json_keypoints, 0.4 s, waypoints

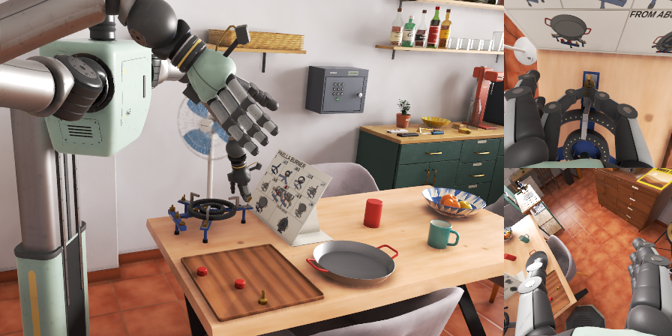R 496 -410 642, 79 9 -60, -4 -98 -19, 126, tips 0 -75 145, 23 74 147, 0 74 147, -23 74 147. L 379 610 113, 18 26 -95, 50 -85 -14, 0, tips 0 7 143, 23 -78 145, 0 -7 146, -23 -78 145. Base. Camera 538 -1171 789, -7 95 -29, 99 10 6
{"right": {"points": [401.0, -421.1, 714.2, 498.9, -338.8, 656.0, 493.4, -482.1, 627.7], "thumb": [0.0, -75.3, 145.1], "index": [23.0, 73.6, 146.7], "middle": [0.0, 73.6, 146.7], "ring": [-23.0, 73.6, 146.7]}, "left": {"points": [357.4, 578.9, 226.8, 383.7, 601.4, 111.4, 373.6, 618.4, 114.2], "thumb": [0.0, 7.0, 143.3], "index": [23.0, -78.1, 145.2], "middle": [0.0, -6.8, 146.1], "ring": [-23.0, -77.6, 145.5]}, "base": [0.0, 0.0, 0.000]}

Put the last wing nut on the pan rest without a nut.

{"right": {"points": [401.1, -421.4, 714.1, 499.0, -339.1, 655.9, 493.5, -482.3, 627.6]}, "left": {"points": [357.1, 577.5, 221.1, 383.3, 600.3, 105.8, 373.3, 617.4, 108.6], "thumb": [0.0, -24.0, 122.2], "index": [23.0, -78.0, 145.2], "middle": [0.0, 42.2, 98.1], "ring": [-23.0, -78.0, 145.3]}}
